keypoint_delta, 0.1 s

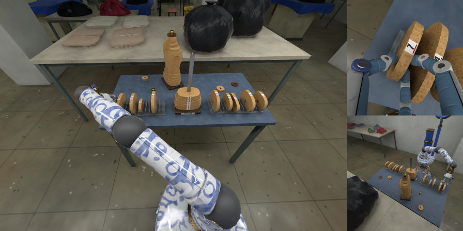R -377 561 582, -2 81 59, 100 0 3, 23, tips 0 -23 147, 15 9 147, -16 10 146. Base. Head -7 49. Camera 644, 0 75 66, 100 0 0

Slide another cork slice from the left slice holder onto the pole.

R500500500505500500495500500t500504498i495497498m504498498 B500500500 E500500
